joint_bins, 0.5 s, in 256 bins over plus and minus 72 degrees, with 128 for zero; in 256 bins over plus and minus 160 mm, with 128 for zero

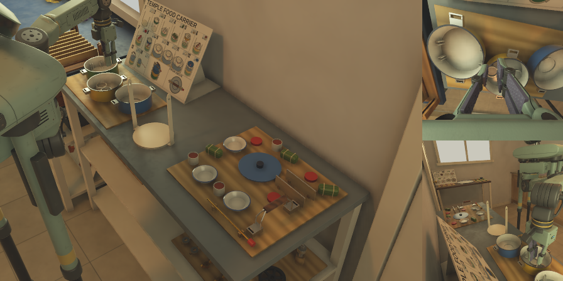R joints -52 105 100 51 71 93 16, 823 297 900, -1 -1 -100, -25 -97 1, 17. Torso joints 613. Base. Camera -319 -821 1742, 67 39 -63, 50 -87 0

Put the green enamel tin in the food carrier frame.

135 125 130 112 129 128 121 35 128 128 128 128
